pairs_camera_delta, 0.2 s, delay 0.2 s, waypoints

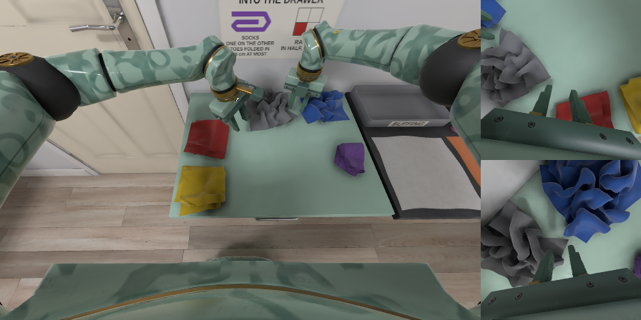R 196 -187 635, 1 50 87, 91 35 -22, 28. L 0 -117 564, 26 43 86, -61 77 -21, 34. Base. Head 0 60. Camera 1271, 0 -50 -87

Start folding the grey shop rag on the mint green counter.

R: position x=+0 y=+5 z=+8 rotation rx=+0.2 ry=+0.0 rz=+0.0 | L: position x=+0 y=-1 z=-1 rotation rx=-0.1 ry=-0.3 rz=+0.4 grip=-1 | base forward=+0 left=+0 turn_left=+0.0 | head pan=+0.0 tilt=+0.9
